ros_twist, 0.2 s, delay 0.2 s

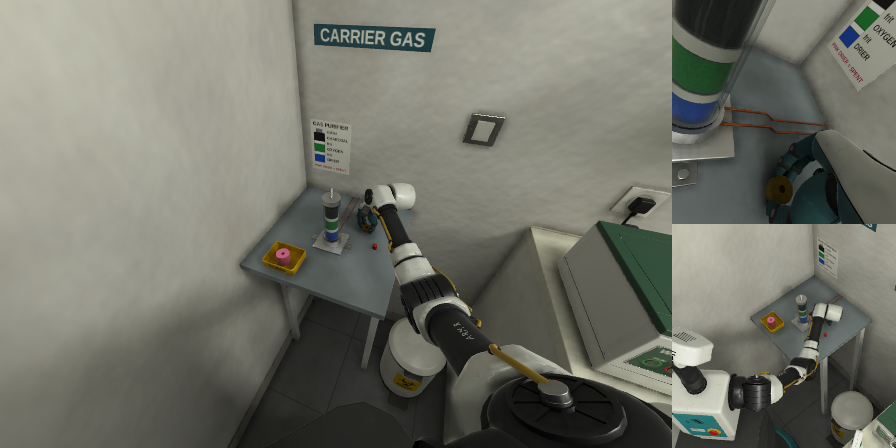R 625 -418 18, 0 0 -100, 100 9 0, 24, tips 15 26 124, 24 65 126, 6 66 125, -10 40 63, -21 39 57. Base. Head -25 40. Camera 83 -40 618, 67 -32 -67, -42 -91 1

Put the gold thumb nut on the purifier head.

twist: {linear: {x: 0.002, y: 0.031, z: 0.181}, angular: {x: -0.01, y: 0.02, z: 0.21}}
gripper: {position: 0.009}
thumb: {thumb_x: 0.000, thumb_y: -0.009, thumb_z: 0.002}
index: {index_x: 0.000, index_y: 0.000, index_z: 0.000}
middle: {middle_x: -0.001, middle_y: 0.005, middle_z: 0.003}
ring: {ring_x: 0.000, ring_y: 0.003, ring_z: -0.010}
little: {little_x: -0.001, little_y: 0.000, little_z: -0.005}
cmd_vel: {linear: {x: 0.000, y: 0.000}, angular: {z: 0.00}}
head: {pan: 0.00, tilt: 0.00}
